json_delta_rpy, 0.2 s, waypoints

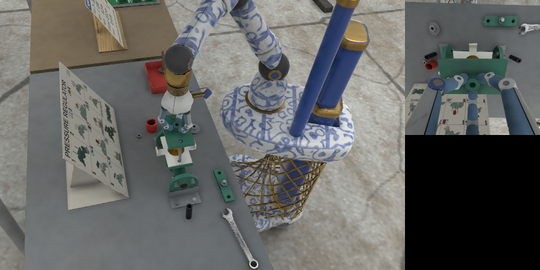R 354 354 231, 0 0 -100, 8 100 0, 19, tips 0 -17 146, 15 9 146, -15 9 146. Base. Camera 221 1095 1063, 4 -65 -76, -99 -14 7

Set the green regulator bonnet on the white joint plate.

{"arm": {"position": {"x": 0.1, "y": 0.2, "z": -2.3}, "rotation": {"roll": 0.1, "pitch": 0.0, "yaw": 0.0}, "grip": 0.03, "thumb": {"thumb_x": 0.0, "thumb_y": 23.0, "thumb_z": -13.1}, "index": {"index_x": -25.3, "index_y": -16.6, "index_z": -19.0}, "middle": {"middle_x": 26.8, "middle_y": -15.8, "middle_z": -18.9}}, "base": {"forward": 0.1, "left": 0.0, "turn_left": 0.0}}
